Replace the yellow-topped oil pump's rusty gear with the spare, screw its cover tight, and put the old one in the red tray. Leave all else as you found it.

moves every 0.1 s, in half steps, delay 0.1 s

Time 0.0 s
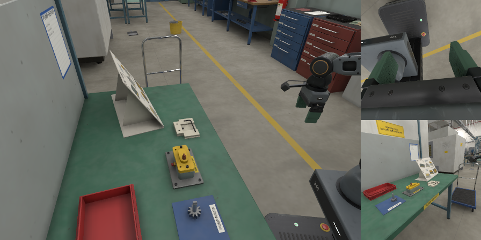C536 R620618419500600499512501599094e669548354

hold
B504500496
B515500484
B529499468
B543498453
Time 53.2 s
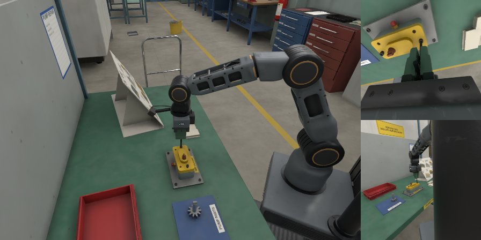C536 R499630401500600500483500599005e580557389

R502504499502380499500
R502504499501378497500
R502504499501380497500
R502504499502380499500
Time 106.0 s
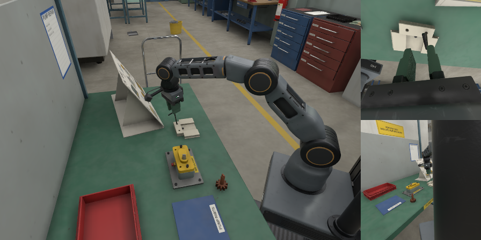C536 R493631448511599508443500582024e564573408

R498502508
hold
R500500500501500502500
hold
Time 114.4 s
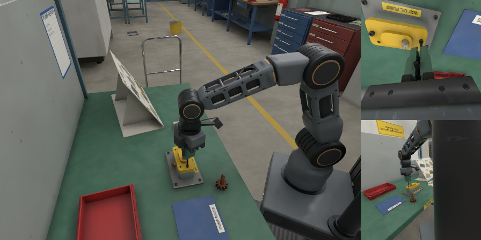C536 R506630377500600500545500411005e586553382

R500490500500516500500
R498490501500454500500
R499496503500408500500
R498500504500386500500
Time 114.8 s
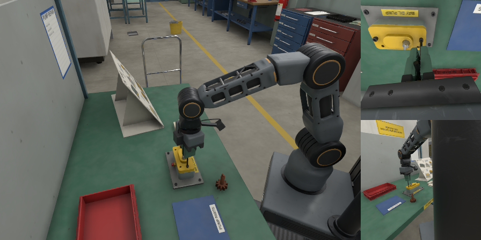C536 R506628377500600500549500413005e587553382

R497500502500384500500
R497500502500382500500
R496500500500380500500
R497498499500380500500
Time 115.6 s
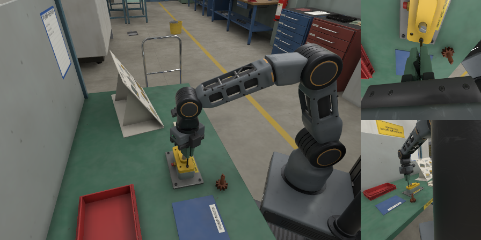C536 R504628377500600500577500564005e585554382

R500500496500380500500
R501500497500382500500
R501500497501382502500
R501500497501380502500
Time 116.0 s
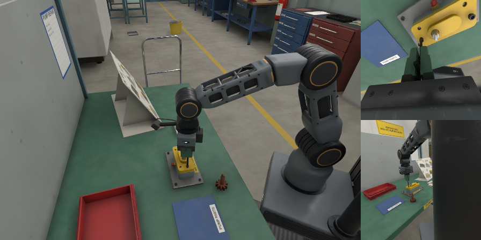C536 R504628376500600500499500600005e585554382

R501500497502380499500
R503500498502380499500
R503498498500382500500
R503498498500382500500
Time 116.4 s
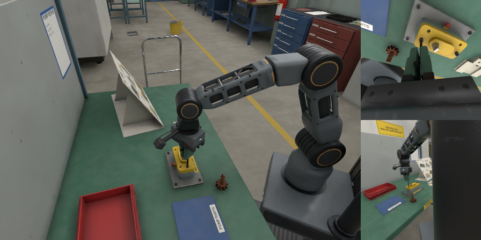C536 R505628376500600500421500561005e585554381

R503500501500384500500
R503500501500382500500
R504500502501380502500
R504500502501380502500
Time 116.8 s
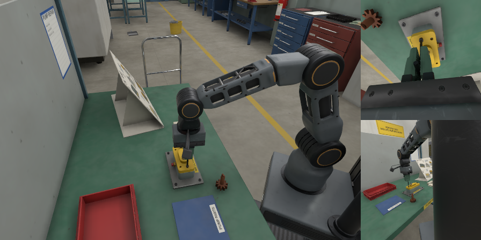C536 R505628376500600500402500479005e586554382

R503500501500388500500
R501508502500432500500
R501516502500474500500
R500512500
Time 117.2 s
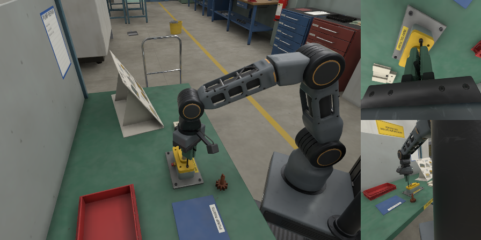C536 R506629376500600500435500424005e586553382

hold
hold
R499506498500550500500
R498504497500600500500
R496504498500620500500
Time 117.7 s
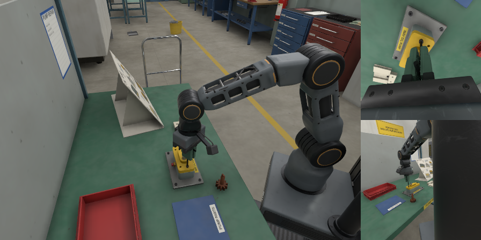C536 R506630376500600500426500433005e586553382

R497504499497620499500
R496504500497620499500
R496504500499620498500
R496504500500622500500
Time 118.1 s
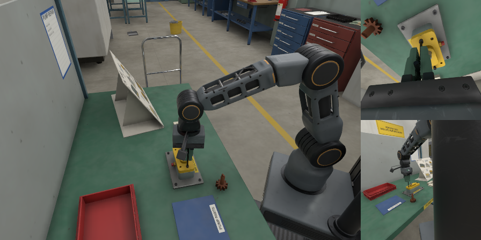C536 R505630376500600500401500515005e585554381

R497504502498620501500
R497504502498620501500
R497504502500620500500
R499504503500620500500
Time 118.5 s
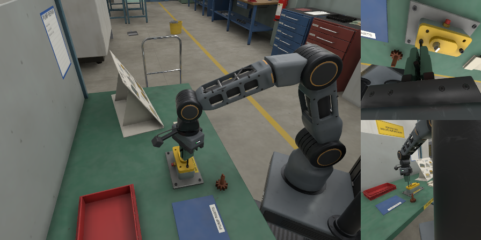C536 R504630376500600500449500586005e585554382

R499504503498622501500
R499504503498622501500
R499504503498622501500
R502504503498620501500
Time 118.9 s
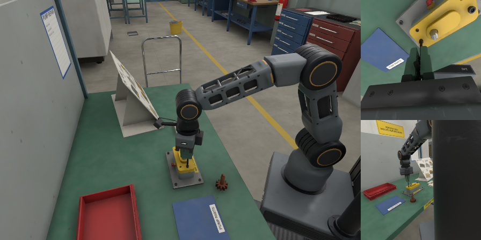C536 R504630377500600500535500594005e585554382

R502504503498622501500
R501504502500622500500
R503504501500620500500
R503504501500618500500
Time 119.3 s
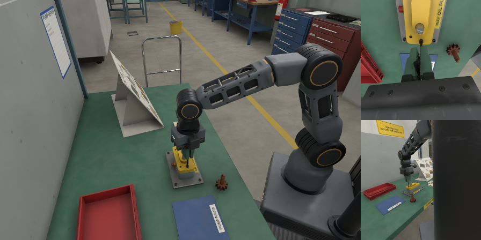C536 R505630377500600500595500532005e585554382

R503504501498622501500
R502504499498622501500
R502504499500622500500
R502504496500622500500
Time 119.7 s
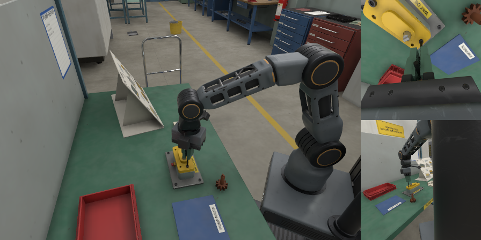C536 R505630377500600500585500448005e586553382

R501502497500612500500
R501496497500570500500
R500490500500518500500
R499490503500456500500
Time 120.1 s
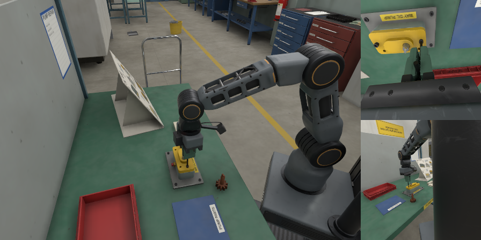C536 R506630377500600500528500404005e586553382

R499494503500408500500
R497500502500386500500
R497500502500382500500
R497500502500382500500
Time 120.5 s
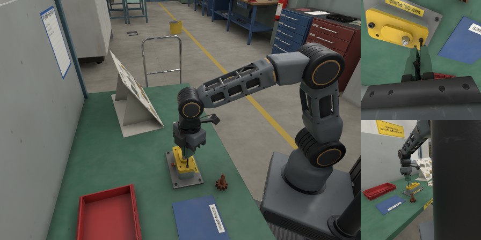C536 R505628377500600500574500433005e586553382

R496500500500380500500
R497500499500382500500
R497500499500384500500
R497500499500382500500
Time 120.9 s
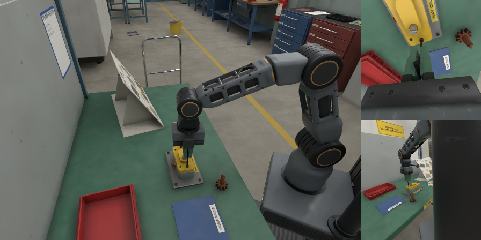C536 R505628377500600500599500514005e586554382

R496500498500380500500
R498500497501380502500
R500500496501382502500
R501498497502380499500
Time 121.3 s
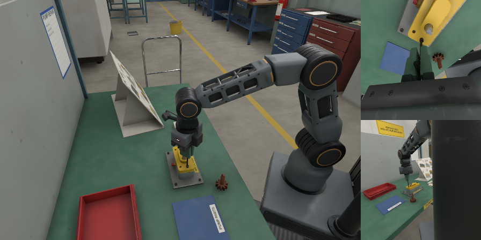C536 R504628377500600499552500586005e585554382

R501500497502380499500
R501500497500382500500
R502500496500382500500
R502498496501380502500
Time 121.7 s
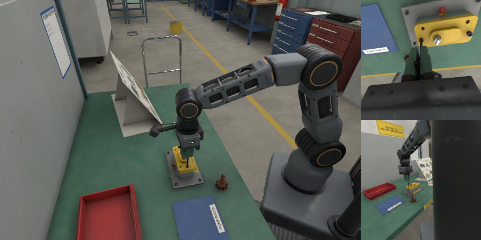C536 R504628376500600500466500594005e585554382

R503500498501380502500
R503500501502382499500
R503500501502384499500
R503500501500380500500
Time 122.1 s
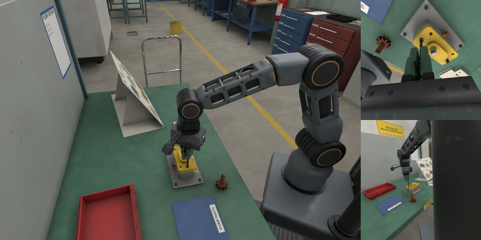C536 R505628376500600500406500534005e586554381

R504498500500382500500
R504498502500382500500
R504500502500390500500
R501510502501432502500
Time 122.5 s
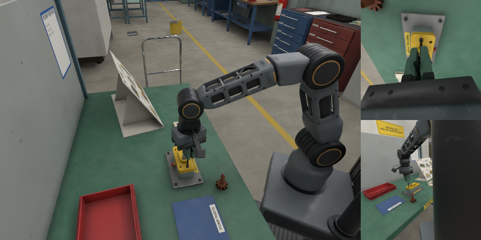C536 R505628376500600500415500448005e586553382

R500516500501474502500
R500512500
hold
R500506500499500498500
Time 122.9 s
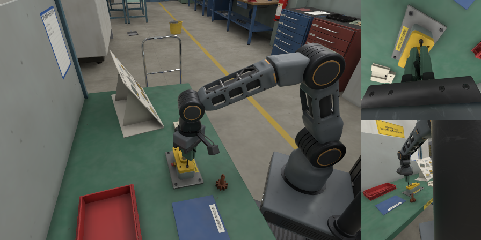C536 R506630376499600500435500424005e586553382

hold
hold
R499504498500550500500
R497504499500600500500
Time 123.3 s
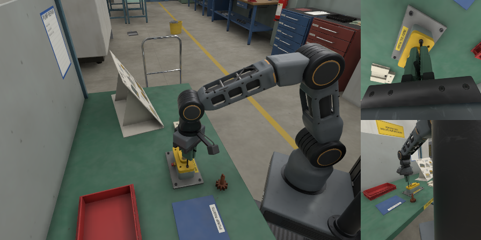C536 R506630376500600500432500427005e586553382

R496504498499620498500
R497504499497620499500
R497504499498618501500
R496504500500622500500
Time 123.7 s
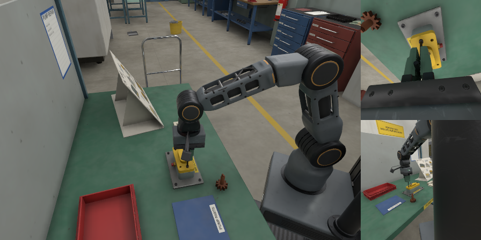C536 R505630376500600500400500503005e585554381

R496504500499622498500
R497504502497622499500
R497504502498620501500
R497504502498620501500
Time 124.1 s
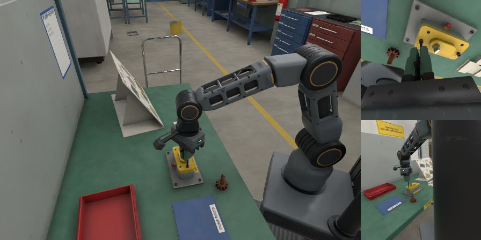C536 R504630376500600500440500580005e585554381

R498504504500622500500
R499504503498622501500
R499504503498622501500
R499504503498620501500
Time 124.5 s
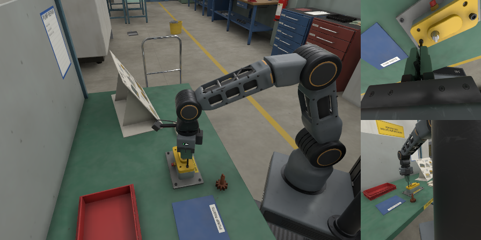C536 R504630377500600500523500597005e585554382

R501504502500620500500
R501504502500622500500
R501504502498622501500
R503504501498620501500
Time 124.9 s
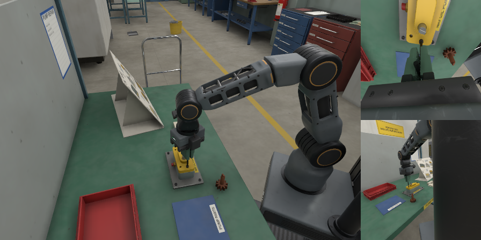C536 R505630377500600500590499543005e585554382

R503504501498620501500
R503504501500620500500
R502504499500622500500
R503504498500620500500
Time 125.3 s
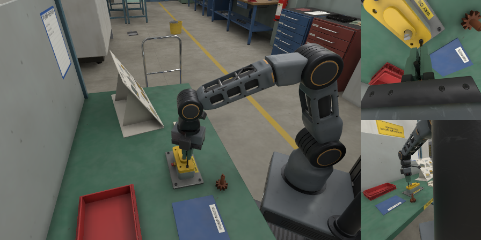C536 R505630377500600500591500458005e585554382

R503504498498620501500
R501502497500614500500
R501496497500574500500
R500490500500518500500
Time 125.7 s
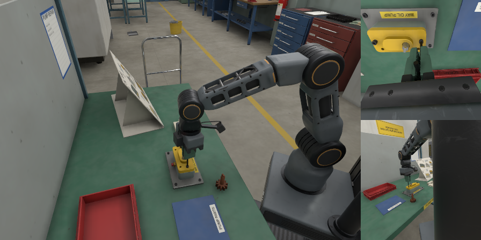C536 R506630377500600500530500405005e586553382

R498490501500456500500
R498496501500408500500
R497500502500386500500
R498498504500382500500
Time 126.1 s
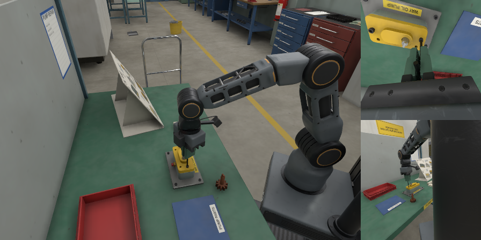C536 R505629377500600500566500425005e586553382

R497500502500382500500
R497500499500380500500
R497500499500382500500
R497500499501380502500
